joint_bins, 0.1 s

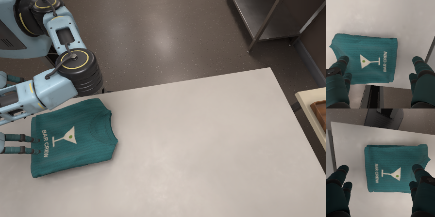R joints 102 3 -87 109 103 -90 -6, 283 77 281, 0 0 -100, -38 93 0, 112, tips 18 -66 131, 19 66 131, -19 66 131, -19 -66 131. L joints 99 42 -89 100 -83 96 -9, 475 158 281, 0 0 -100, 38 -92 0, 112, tips 18 66 131, 19 -66 131, -19 -66 131, -19 66 131. Torso joints 748. Base. Camera 547 628 852, -41 -4 -91, -8 100 -1

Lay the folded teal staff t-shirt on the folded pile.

128 128 128 128 128 128 128 255 128 128 128 128 128 128 128 128 128 128 128 128 128 128 128 128 128 128 128 255 128 128 128 128 128 128 128 128 128 128 128 128 128 128 128 128
